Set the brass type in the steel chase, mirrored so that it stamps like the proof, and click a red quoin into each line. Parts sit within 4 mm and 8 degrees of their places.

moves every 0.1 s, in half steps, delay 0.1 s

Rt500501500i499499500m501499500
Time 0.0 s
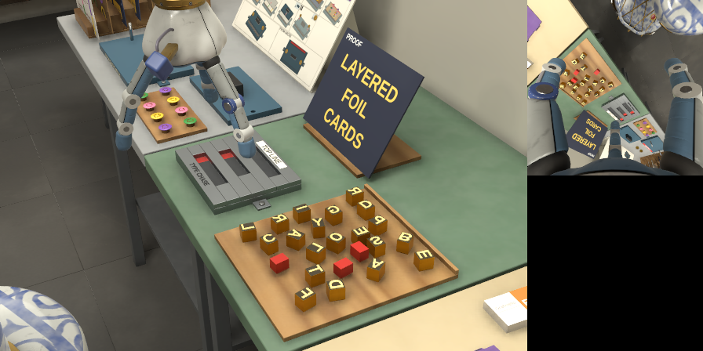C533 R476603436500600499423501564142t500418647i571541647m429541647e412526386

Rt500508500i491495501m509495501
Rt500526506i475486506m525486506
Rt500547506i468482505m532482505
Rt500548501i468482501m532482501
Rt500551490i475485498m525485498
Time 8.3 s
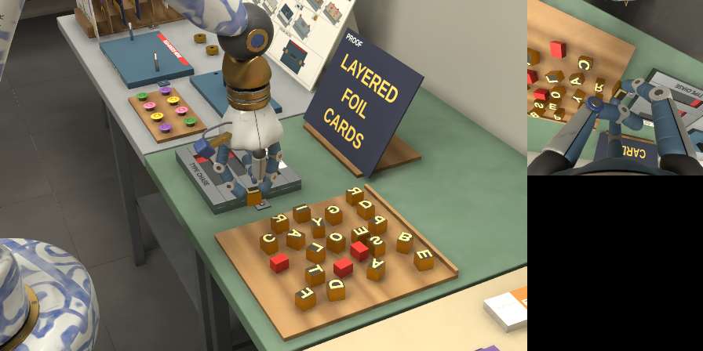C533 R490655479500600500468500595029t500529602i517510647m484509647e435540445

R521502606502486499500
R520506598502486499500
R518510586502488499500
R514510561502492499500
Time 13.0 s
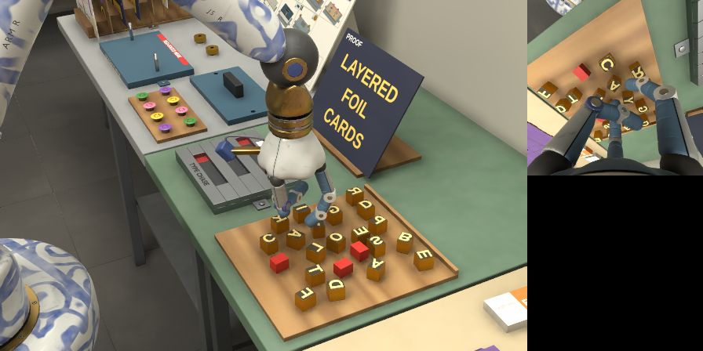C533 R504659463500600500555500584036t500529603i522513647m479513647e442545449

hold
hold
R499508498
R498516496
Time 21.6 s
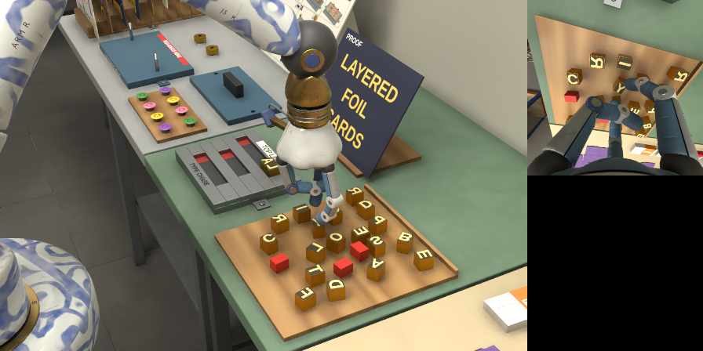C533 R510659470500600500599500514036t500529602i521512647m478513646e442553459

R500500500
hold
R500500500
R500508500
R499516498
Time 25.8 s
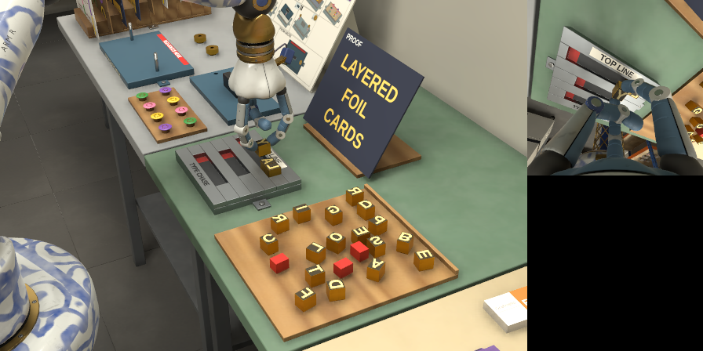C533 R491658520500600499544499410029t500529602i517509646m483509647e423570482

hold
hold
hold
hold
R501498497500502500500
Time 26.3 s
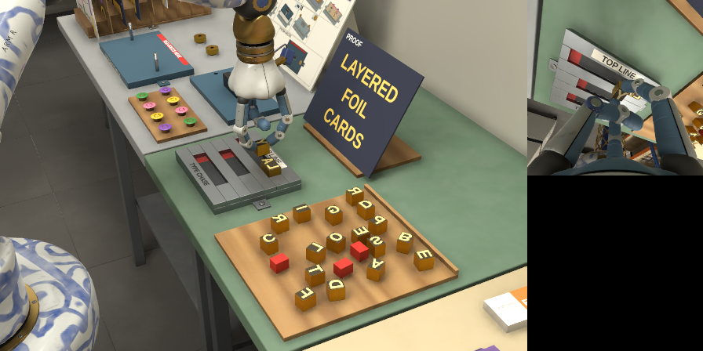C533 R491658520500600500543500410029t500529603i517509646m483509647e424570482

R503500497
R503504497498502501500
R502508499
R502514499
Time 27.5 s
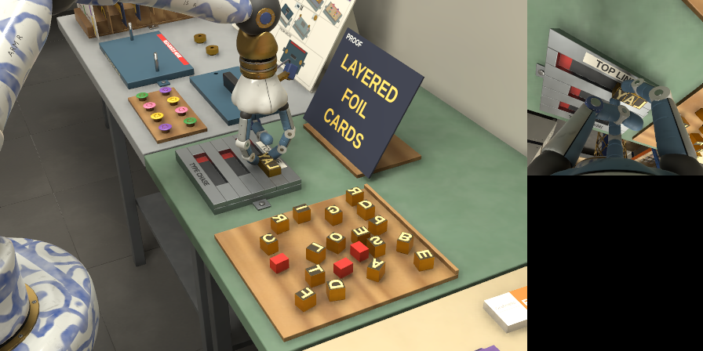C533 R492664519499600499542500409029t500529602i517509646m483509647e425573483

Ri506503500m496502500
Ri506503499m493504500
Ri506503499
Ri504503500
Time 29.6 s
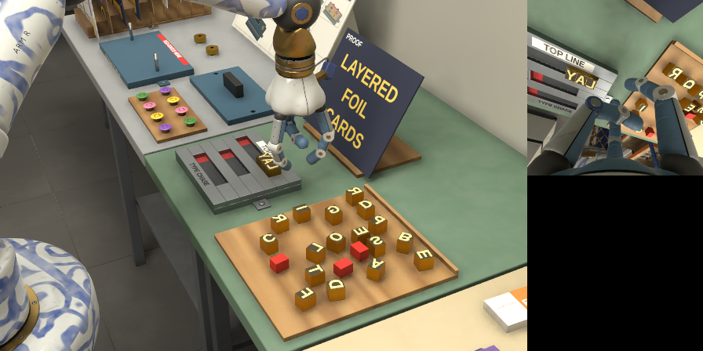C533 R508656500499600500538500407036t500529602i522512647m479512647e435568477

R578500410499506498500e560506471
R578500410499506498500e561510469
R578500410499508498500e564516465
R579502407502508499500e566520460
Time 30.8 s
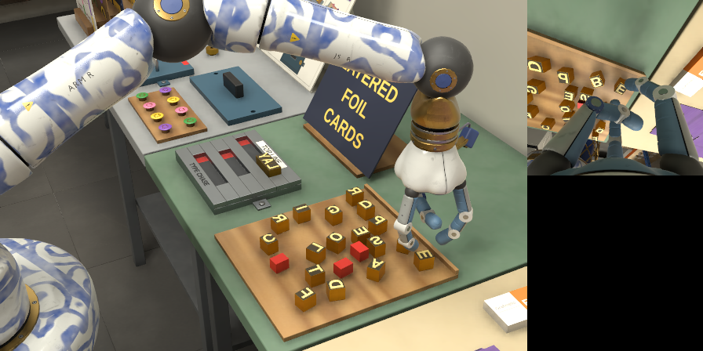C533 R549660453499600500527500404036t500529602i522512647m479512647e469579455

hold
R497500499
R497504497
R497508497
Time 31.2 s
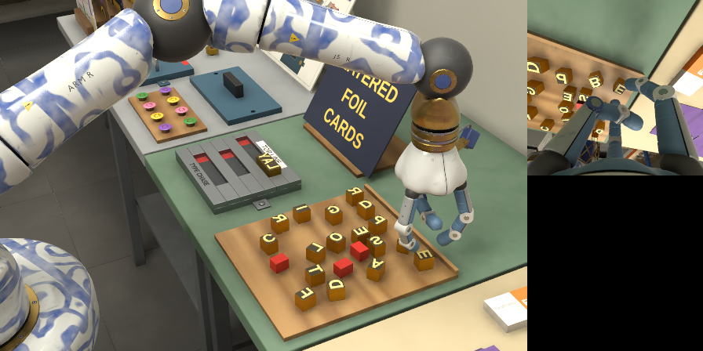C533 R549660452500600500526500404036t500529603i522512647m479512647e469579456

R497512497
R497516499
R499520498
R499518498
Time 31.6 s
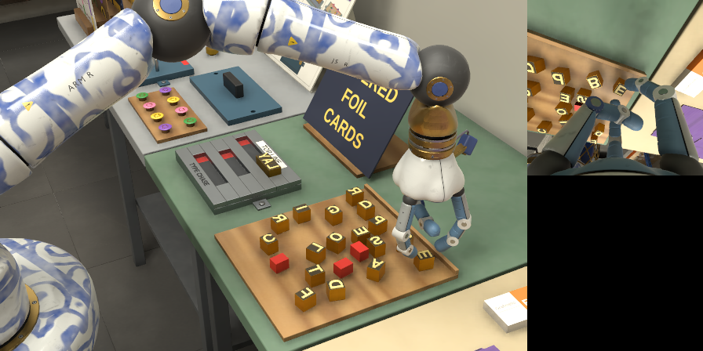C533 R548662452500600500526500404036t500529602i522512647m479512647e469579456

R500512500
hold
hold
R500500500
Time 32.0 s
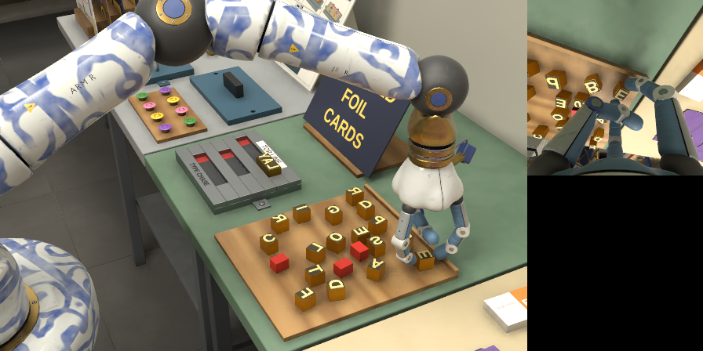C533 R548665452500600500526500404036t500529602i522512647m479512647e469580456

hold
Ri495497500m505497500
hold
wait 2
Ri497499499m503499499
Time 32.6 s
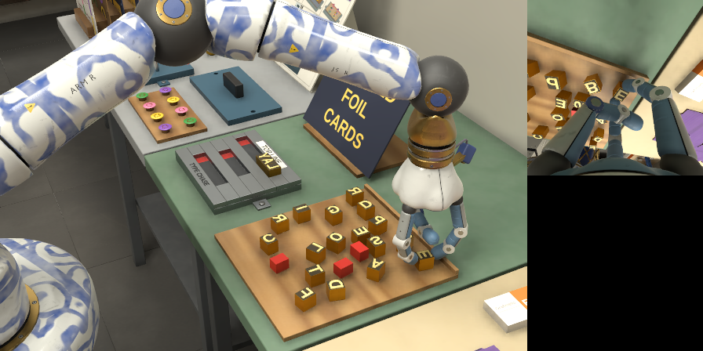C533 R548665452500600500526500404030t500529603i518510647m482510647e469580456

Ri495499499m504499498
Ri494499498m505499497
Ri494499498m506499497
Ri493499497m507499497
Rm507500498
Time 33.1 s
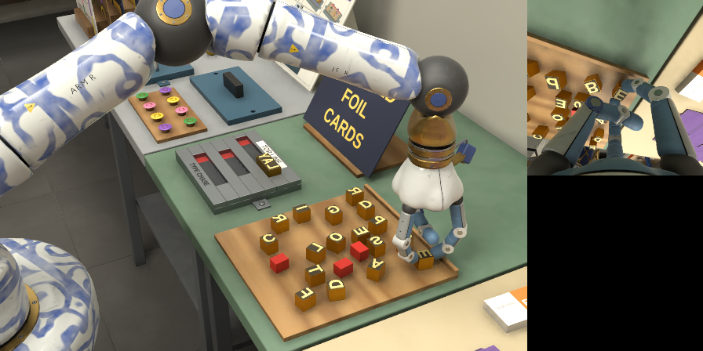C533 R548665452500600500526500404029t500529602i517509647m483509646e469580456

hold
hold
R499484498
R499468498
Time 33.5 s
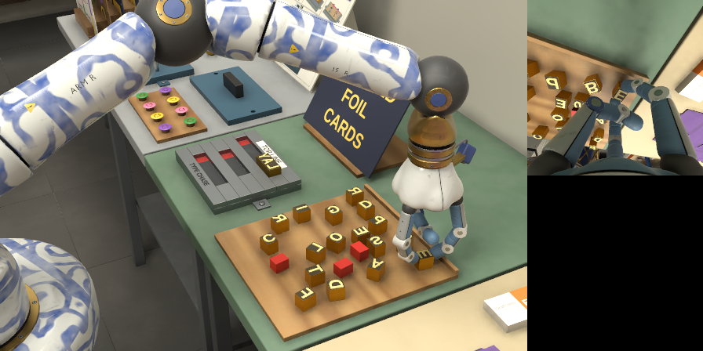C533 R548665452500600500526500404029t500529602i517509647m483510646e469580456

R498460501
R495460504500496500500
R488468513500480500500
R478480526500462500500e480482515
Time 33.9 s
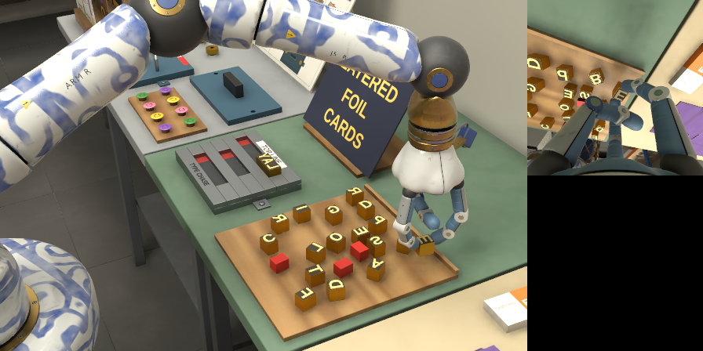C533 R548658452500600500528500404029t500529602i517509647m483510647e468577456

R464488545500438500500e469478524
R451494559500420500500
R444496564500410500500
R445498566500408500500
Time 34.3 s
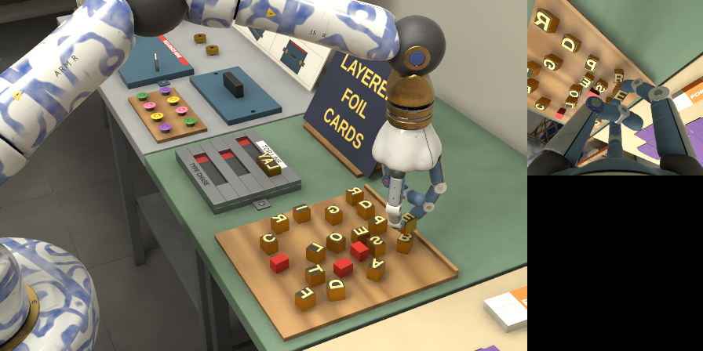C533 R540655461500600500566500425029t500529602i517509647m483510647e461571460

R447500565500408500500
R446500563500410500500
R444498564500410500500
R445498566500408500500e466482512
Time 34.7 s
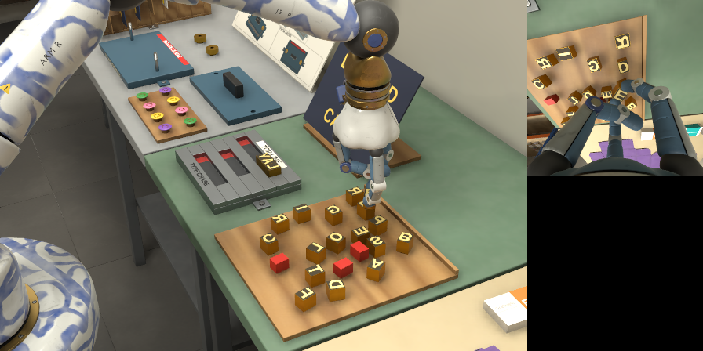C533 R528655475500600500599500484029t500529603i517509647m483510647e452564462

R447498565500408500500
R447500565500408500500
R446498563500408500500
R444498564500408500500
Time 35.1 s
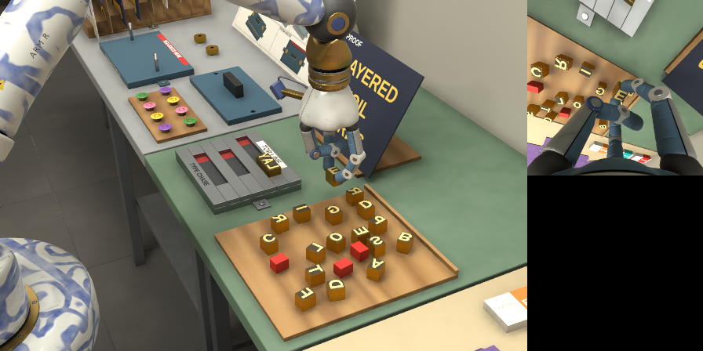C533 R517655490500600500586500551029t500529602i517509647m483510647e446560464

R445498566501408502500
R447500565501410502500
R447502565500410500500
R446502563502410499500e481502512
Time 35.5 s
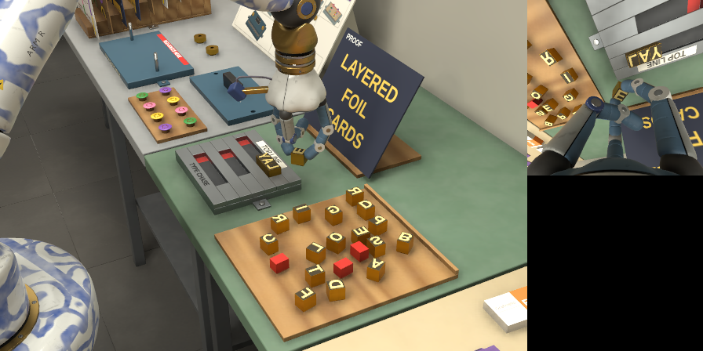C533 R505655504500600500534500594029t500528603i517509647m483510647e442558465

R451506559502416499500e484504515
R456510552500424500500e492508512
R468510537500444500500
R479510522500466500500
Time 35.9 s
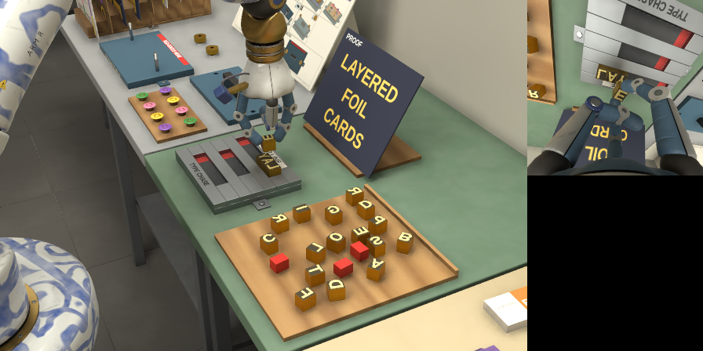C533 R494656517500600500472500596029t500529602i517509647m483510647e439559468

R491504510
R499502503502496499500
hold
R500498500
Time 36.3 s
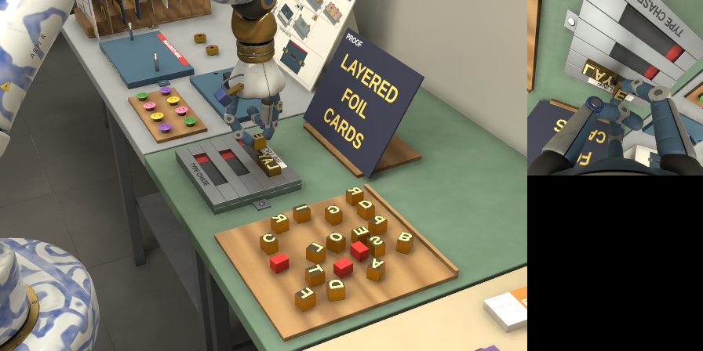C533 R492658520500600500457500590029t500529602i517509647m483510647e439560468

hold
hold
R499506498498506501500
R499512498498510501500
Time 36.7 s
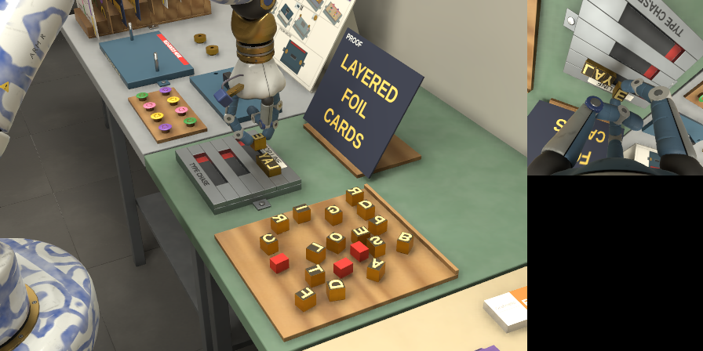C533 R491658520500600500457500590029t500529603i517509647m483510647e439559468

R501518497500508500500
R502522495
R500520496
R501516497
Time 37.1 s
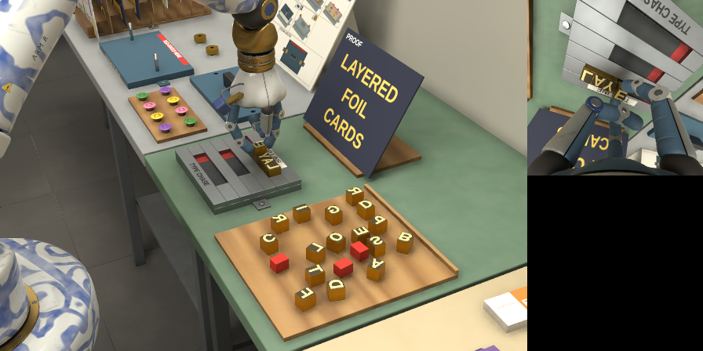C533 R492663519500600500462500592029t500529602i517509647m483510647e439561469

R501512497
R502510499
R500504500
hold
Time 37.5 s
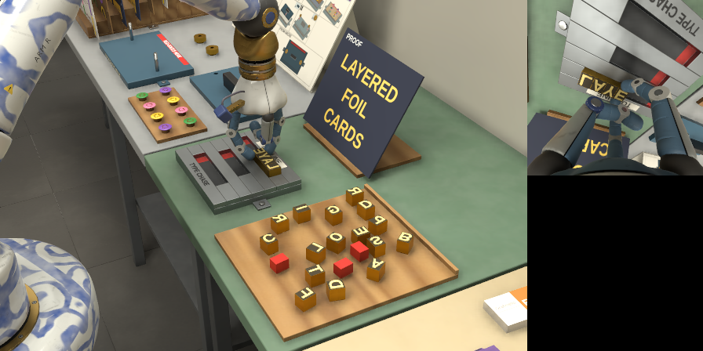C533 R492665519500600500462500592029t500529602i517509646m483510646e440562470

Ri499501501m500499501
Ri499502501m501499501
Ri505505500m497502500
Ri505504499m495504499
Ri506503499
R500500500i503501499m497502499
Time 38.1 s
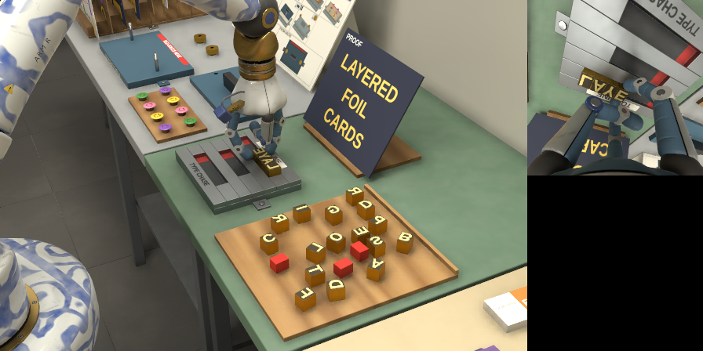C533 R492665519500600500462500592034t500529602i520512647m481511647e440562470

Ri500499500m499500500
Rm501499500
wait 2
Ri499500500
hold
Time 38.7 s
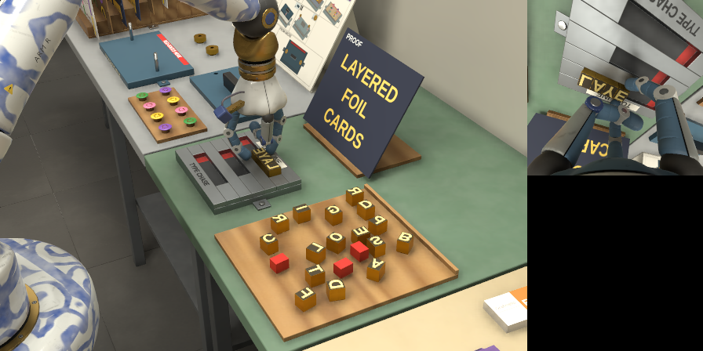C533 R492665519500600500462500592036t500529602i522512646m479512646e440562470

hold
hold
R500488500
R502476499
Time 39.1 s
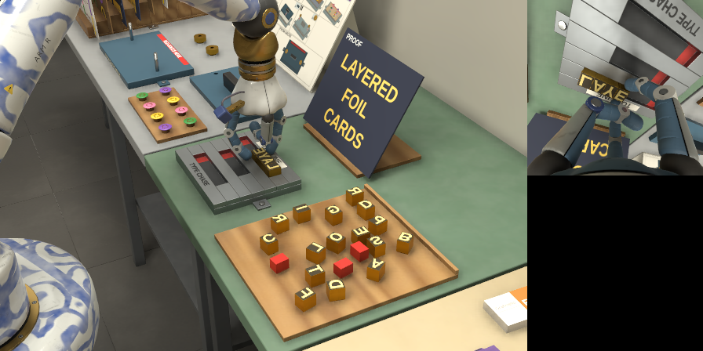C533 R492664519500600500462500592036t500529602i521512646m479512646e440562470

R507470495
R513470488500498500500
R526476479
R540484466500498500500
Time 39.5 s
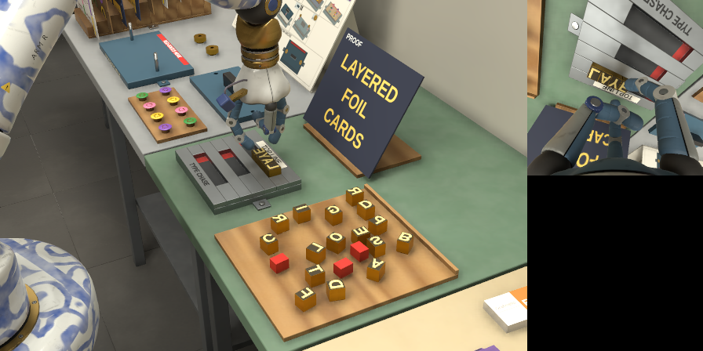C533 R494658518500600500461500592036t500529603i521512646m479512646e440560468

R565492448500496500500
R585496433500494500500
R596500424500492500500
R595504427500492500500
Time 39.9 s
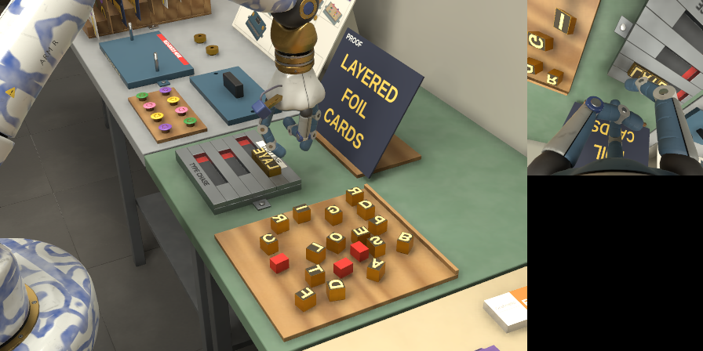C533 R509657505500600500458500591036t500529602i521512646m479512646e447560463

R589508431500494500500e551526477
R578510438500496500500
R557510455499496498500
R534510471
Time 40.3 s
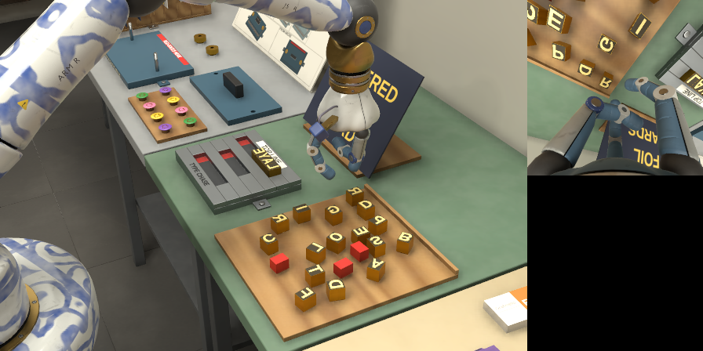C533 R528659490499600500453500588036t500528603i521512646m479512646e460566456

R514506488
hold
hold
R500500500
hold
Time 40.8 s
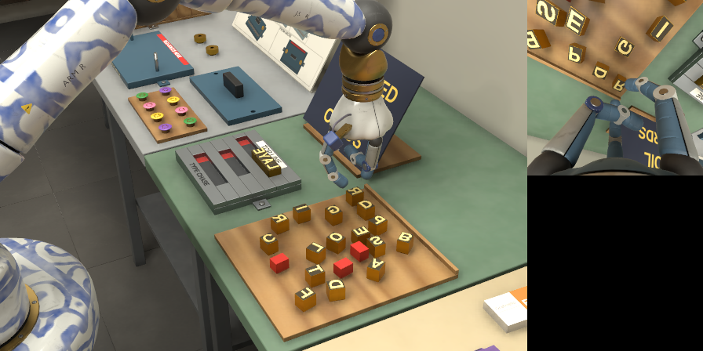C533 R530660489500600500453500588036t500529602i521512646m479512646e461567456

R499508498
R498516494500498500500
R500520496
R501520497
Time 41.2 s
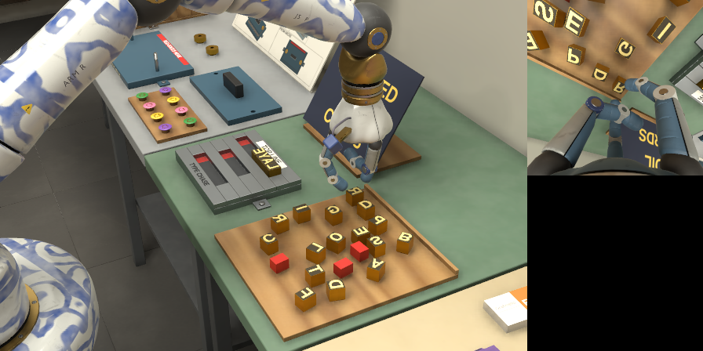C533 R530662488500600500453500588036t500529602i521512646m479512646e462567455

R500516500
R500508500
R500504500
hold
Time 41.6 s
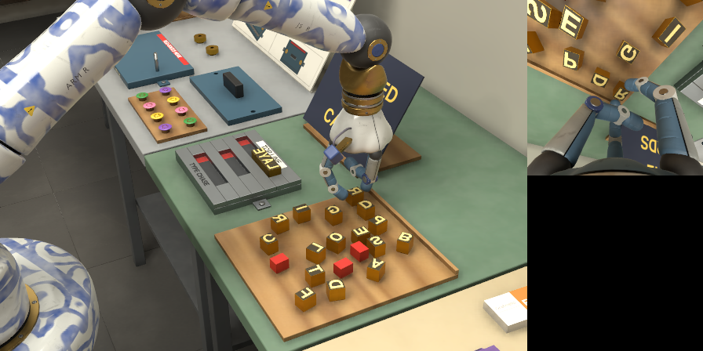C533 R530665488500600500452500588036t500529602i521512646m479512646e463569456

hold
hold
Ri495497500m505497500
hold
hold
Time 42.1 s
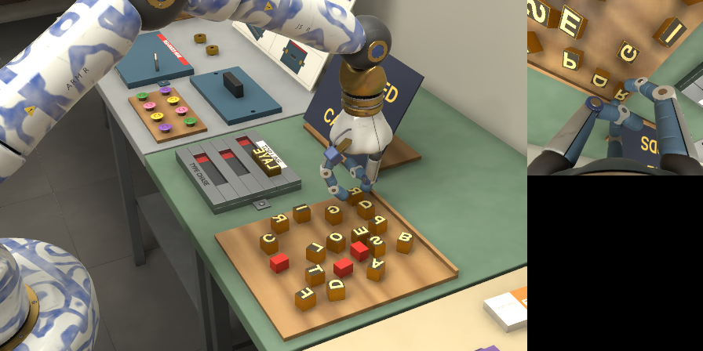C533 R530665488500600500452500588033t500529602i519511646m481511646e463569456

Rm502499500
Ri497499500m503499500
Ri495498500m504499500
Ri494498499m505499499
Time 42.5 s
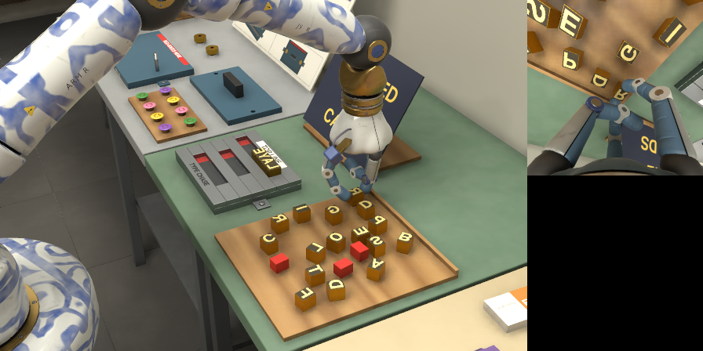C533 R530665488500600500452500588030t500529603i518510647m482510647e463569456

Ri494498498m506499498
R500500500i493499497m507499497
hold
hold
hold
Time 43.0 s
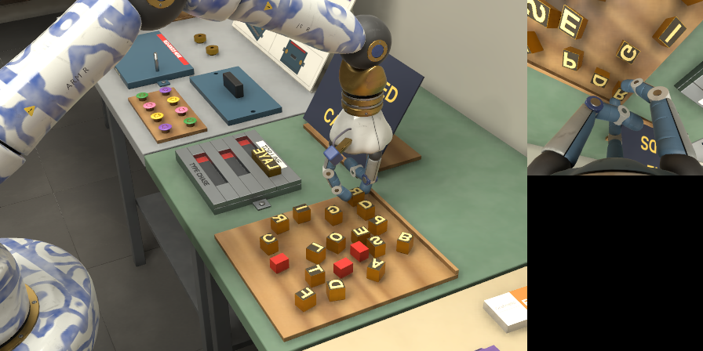C533 R530665488500600500452500588029t500529602i517509647m483509647e463569456

R500484500
R500468500
R498460501
R493460505
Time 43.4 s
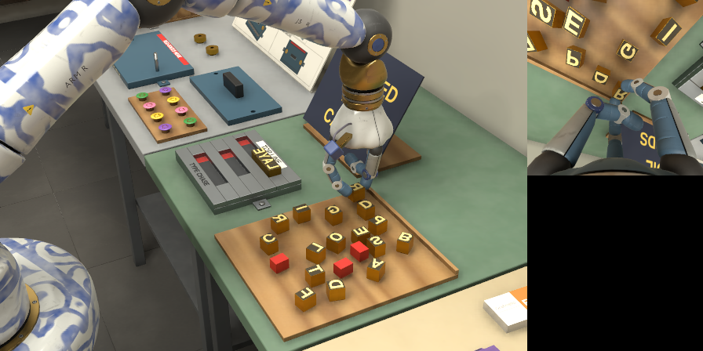C533 R530661488500600500452500588029t500529602i517509647m483509647e461566455

R483468516
R466480529
R444488549500502500500
R427494564
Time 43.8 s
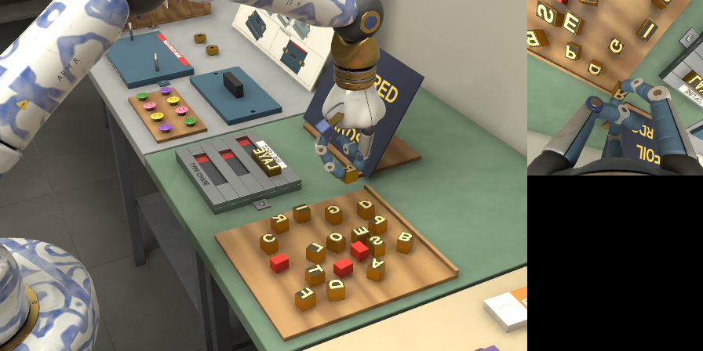C533 R526655491500600500452500588029t500529603i517509647m483509647e458563456

R419496572501504502500e451486533
R417498573
R419502572
R421504571500502500500
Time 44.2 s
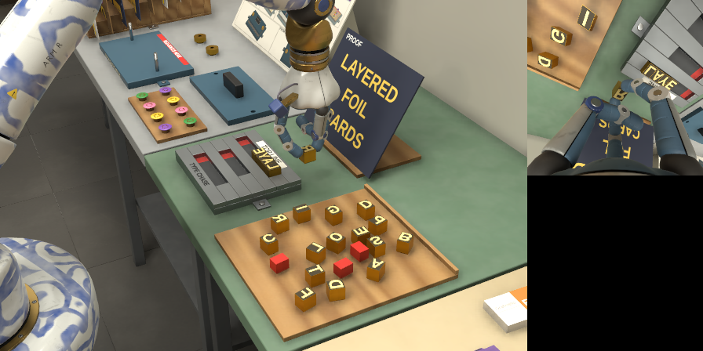C533 R510655506500600500455500589029t500529602i517509647m483509647e448560462

R426506567500504500500
R433510558
R450510542501502502500
R470510527
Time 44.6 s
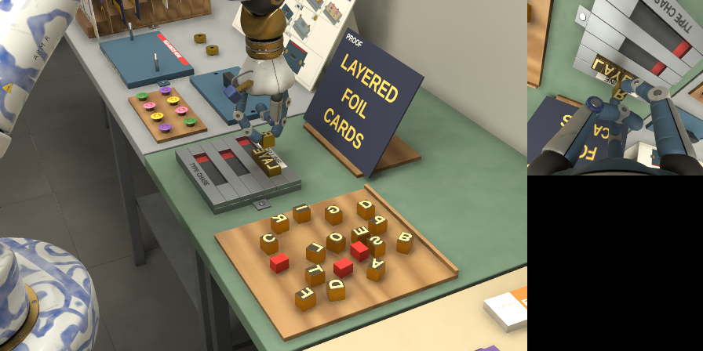C533 R494656521500600500456500590029t500528603i517509647m483509647e440560468

R487506512
hold
hold
hold
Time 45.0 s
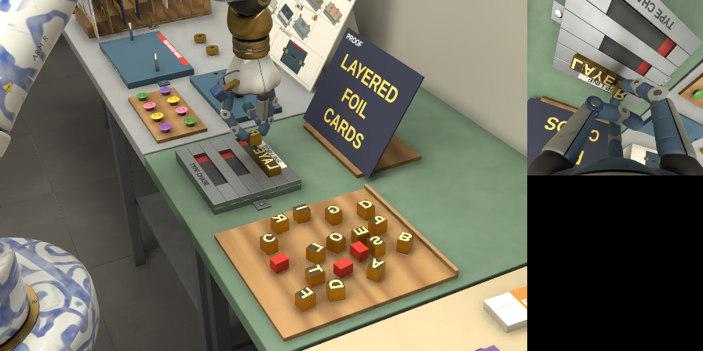C533 R490658524500600500457500590029t500529602i517509647m483509647e439561470

R500506500500504500500
R500512500500506500500
R502518499500504500500
R501520497
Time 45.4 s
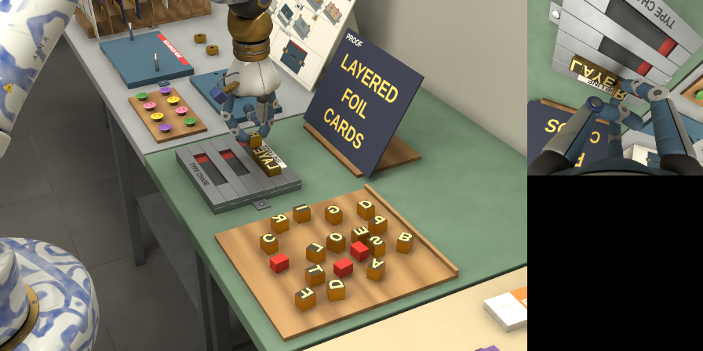C533 R490659524500600500459500591029t500529602i517509647m483509647e439562470

R501518497
R501516497
R501512497
R501510497
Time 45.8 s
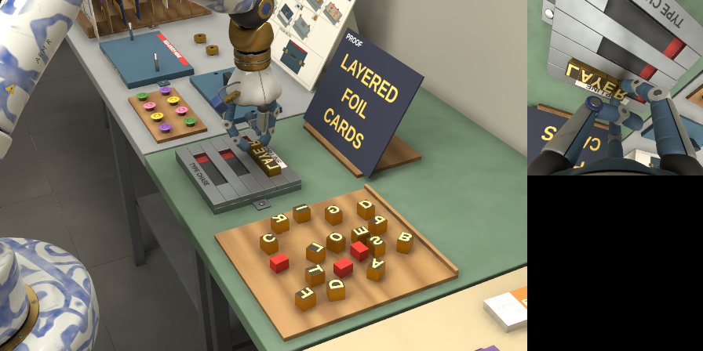C533 R490663524500600500459500591029t500529602i517509647m483509647e440563471

hold
hold
Ri504502500m496502500
Ri507504500m493504500
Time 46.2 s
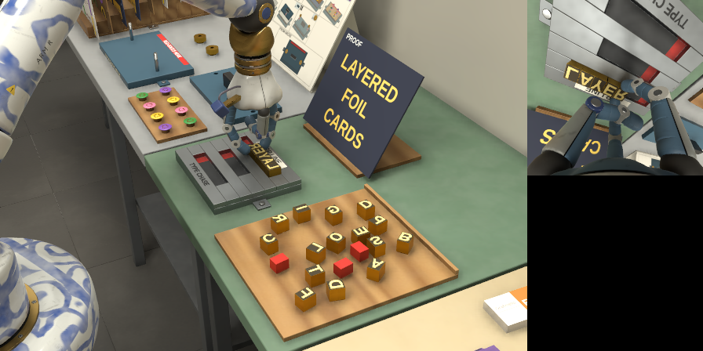C533 R490664524500600500459500591029t500529602i517509647m483509647e440564471

hold
hold
Ri500501500m500501500
Ri498500500m502499500
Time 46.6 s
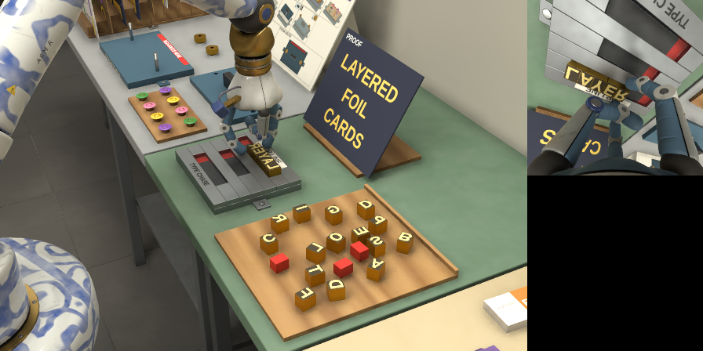C533 R490665524500600500459500591038t500529602i522513647m477513647e440564471

Rm502499500
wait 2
R500488500
R502476499
R501470491
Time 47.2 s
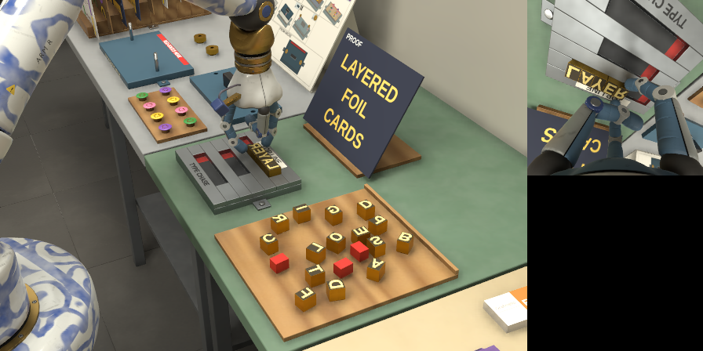C533 R490663524500600500459500591036t500529603i521512647m479512647e440563471

R503472481
R507476465500498500500
R512484445500496500500e494470474
R518492413500494500500
